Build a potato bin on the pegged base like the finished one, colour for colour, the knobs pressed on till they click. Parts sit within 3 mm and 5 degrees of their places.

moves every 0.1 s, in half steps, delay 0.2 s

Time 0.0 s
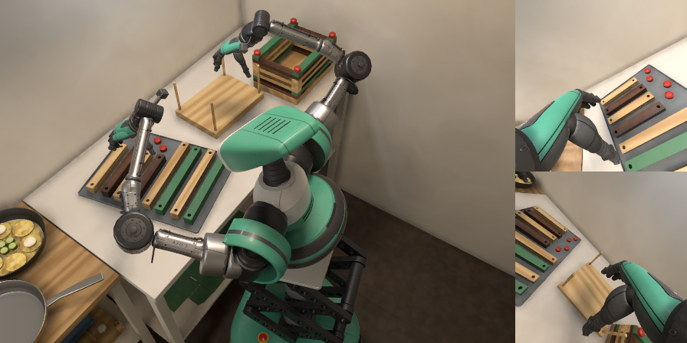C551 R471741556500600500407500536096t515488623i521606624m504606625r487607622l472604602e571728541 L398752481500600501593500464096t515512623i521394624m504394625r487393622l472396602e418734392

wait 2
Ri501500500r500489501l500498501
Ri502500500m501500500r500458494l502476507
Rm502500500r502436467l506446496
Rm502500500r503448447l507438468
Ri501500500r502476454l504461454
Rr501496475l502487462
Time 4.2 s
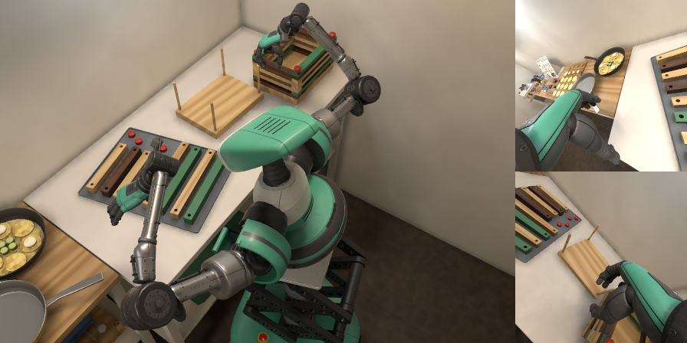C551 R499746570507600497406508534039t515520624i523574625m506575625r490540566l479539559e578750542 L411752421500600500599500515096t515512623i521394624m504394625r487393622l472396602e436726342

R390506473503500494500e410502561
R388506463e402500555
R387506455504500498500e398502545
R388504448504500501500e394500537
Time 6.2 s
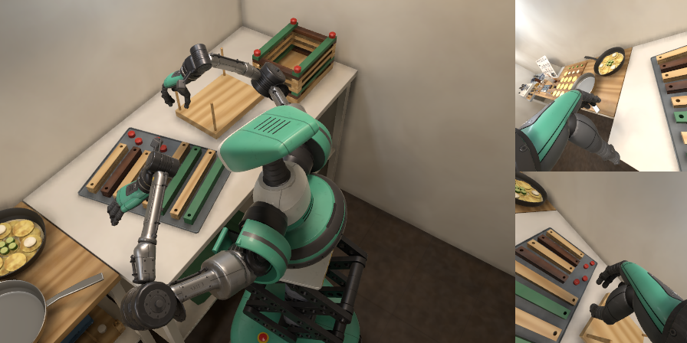C551 R428748524500600500406500535039t515520624i523574625m506575625r490540566l479539559e503751557 L411752421500600500599500515096t515512623i521394624m504394625r487393622l472396602e436726342

R493536445e499486499
R486550426e484490494
R474560415500500503500e459502482
R462568414
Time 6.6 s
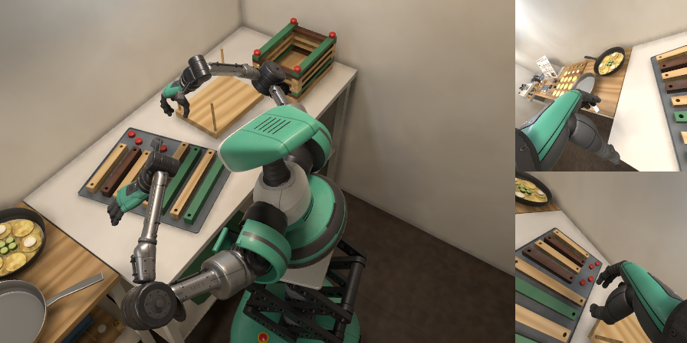C551 R426755513501600500406501535039t515520624i523574625m506575625r490540566l479539559e501749557 L411752421500600500599500515096t515512623i521394624m504394625r487393622l472396602e436726342

R444570425
R428568440
R413564456
R402560471
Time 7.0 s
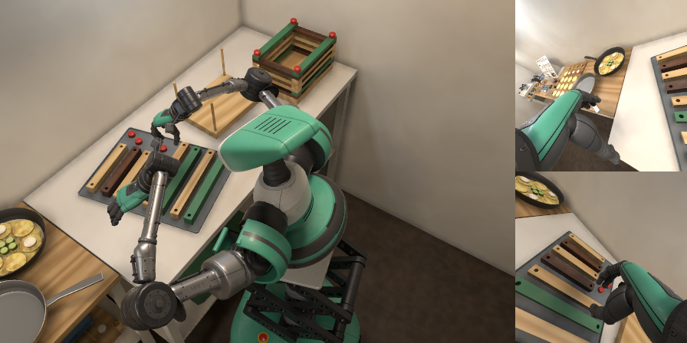C551 R415770496500600500406500535039t515520624i523574625m506575625r490540566l479539559e488753550 L410752421500600500599500515096t515512623i521394624m504394625r487393622l472396602e436726342

R396554484
R392550494
R388546502
R390542506
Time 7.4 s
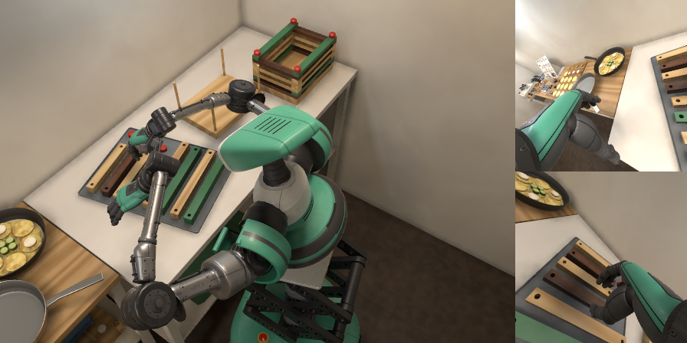C551 R393782492501600500406501535039t515520624i523574625m506575625r490540566l479539559e476758540 L411752421500600500599500515096t515512623i521394624m504394625r487393622l472396602e436726342

R397538507
R408532509
R430524509
R455514508
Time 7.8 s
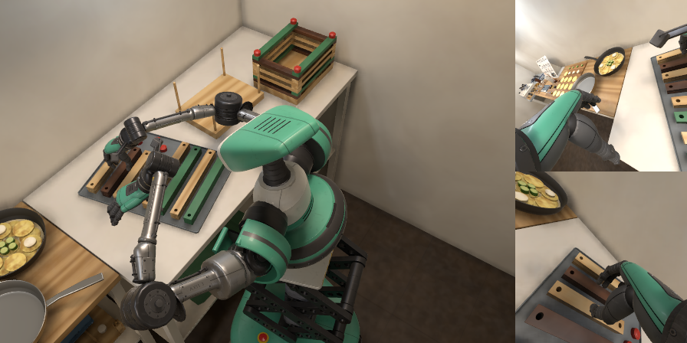C551 R371791492501600499406501535039t515520624i523574625m506575625r490540566l479539559e466760527 L410752421500600500599500515096t515512623i521394624m504394625r487393622l472396602e436726342

R478506507
R493500505
hold
hold
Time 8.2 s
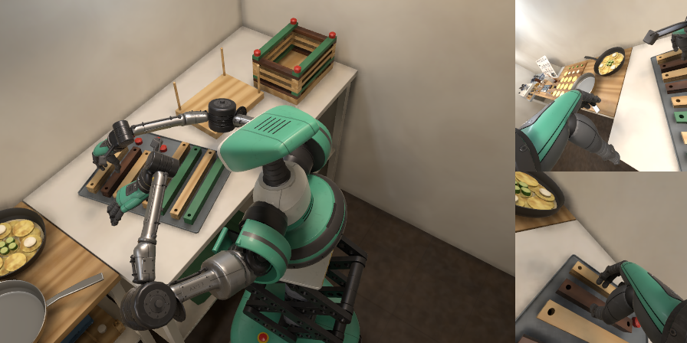C551 R364794493500600500406500535039t515520624i523574625m506575625r490540566l479539559e463760523 L410752421500600500599500515096t515512623i521394624m504394625r487393622l472396602e436726342

hold
R511504518
R522512536
R525524541
R522534536e523514534
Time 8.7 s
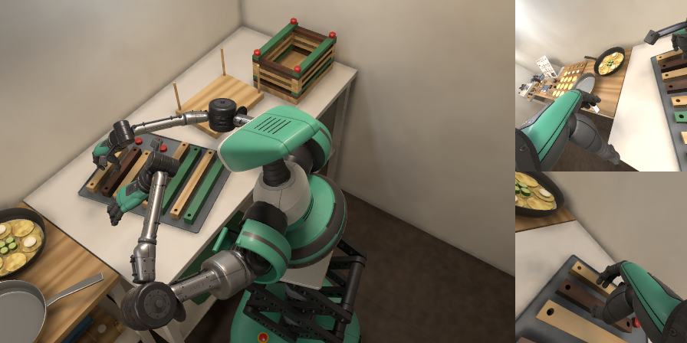C551 R365794494500600500406500535039t515520624i523574625m506575625r490540566l479539559e464760524 L410752421500600500599500515096t515512623i521394624m504394625r487393622l472396602e436726342

R512540522
R503540508
R500526500
hold
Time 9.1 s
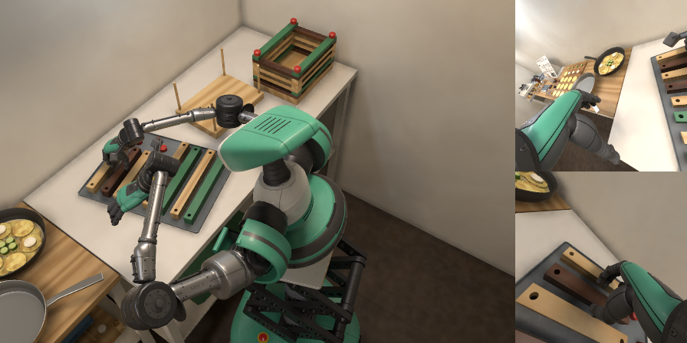C551 R369801502499600500406499535039t515520624i523574625m506575625r490540566l479539559e469764531 L411752421500600500599500515096t515512623i521394624m504394625r487393622l472396602e436726342

R501502499
Rm501500501
R500502500499500499500t500502500i500497500m501498500
R500504500t500504500i500495500m500496500
R500508500m500495500
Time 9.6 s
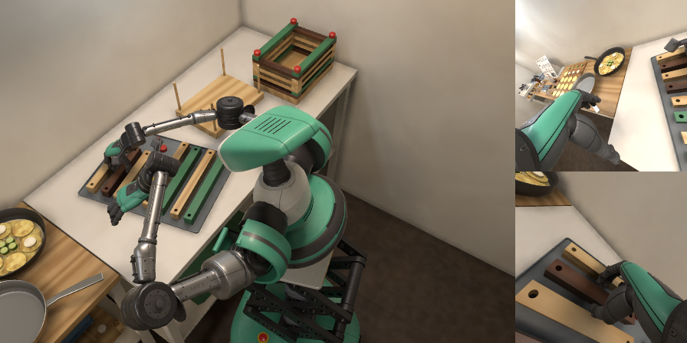C551 R369804502499600500406499535040t515520624i523574625m506575625r490540566l479539559e469765531 L411752421500600500599500515096t515512623i521394624m504394625r487393622l472396602e436726342

R501508499t500504500i500495500
Rt500503500i500496500m500496500
R500508500m500496500
Rt500500501i501500500
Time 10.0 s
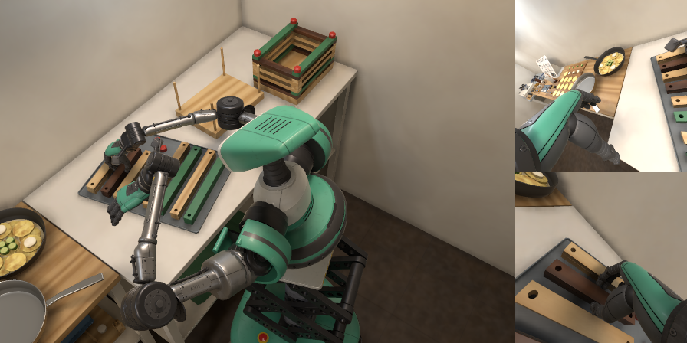C551 R369804501499600499407499536030t515524624i524568625m506569625r490540566l479539559e469766531 L411752421500600500599500515096t515512623i521394624m504394625r487393622l472396602e436726342

Rt501511497i499494498m500497499r500500499l500500499
Rt502524492i498488496m500493497r500500497l500500498
Rt503532488i498485495m500489496l500500497
Rt503530489r500500497
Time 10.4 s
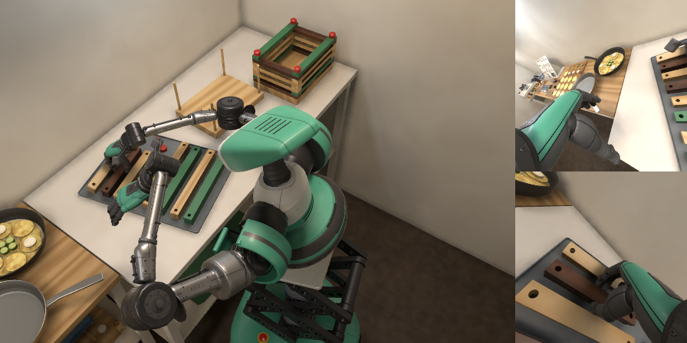C551 R369804501499600499407499536026t515525624i524566625m506566624r490540566l479539559e469766531 L411752421500600500599500515096t515512623i521394624m504394625r487393622l472396602e436726342

Rt503530489i498484495m500488495r500500497l501501497
Rt503529490m499488496r500500497
Rt502526491i498486496m499489496r500500497l501501498
R500502500t502523493i499488497m499491497r500500497l500500498
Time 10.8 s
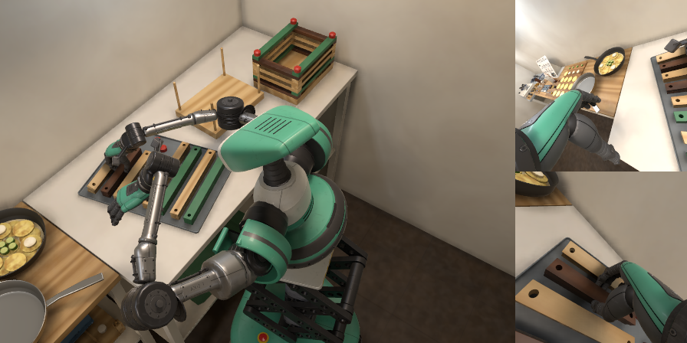C551 R369804501499600499407499536024t515527624i523566625m507566624r490540562l479540556e469766531 L411752421500600500599500515096t515512623i521394624m504394625r487393622l472396602e436726342

R500488500t502520494i499490497m500493498l500500498
R499470501t501517495i499491497m500494498r500501497l500500498
R497458503t501514496i499492498m500495498l500501498
R499458504t501513497
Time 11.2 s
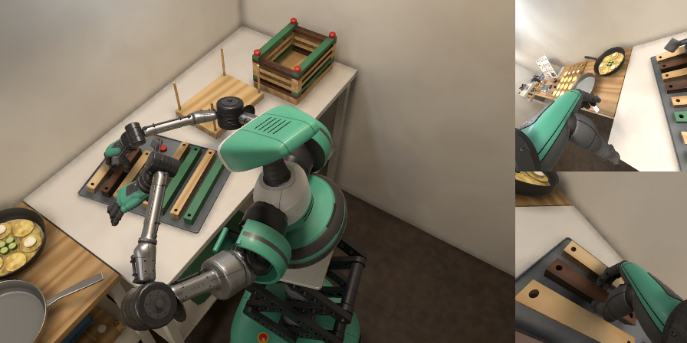C551 R369803501500600499406500535025t515527624i524566625m506566625r490540559l479540553e469765531 L410752421500600500599500515096t515512623i521394624m504394625r487393622l472396602e436726342

R499472504t501515496i499491498m500494498r500501499
Rt502519495i499489497m500492497l500501499
R500498500t502520494r499502499
Rt502521494i498489497m499491497
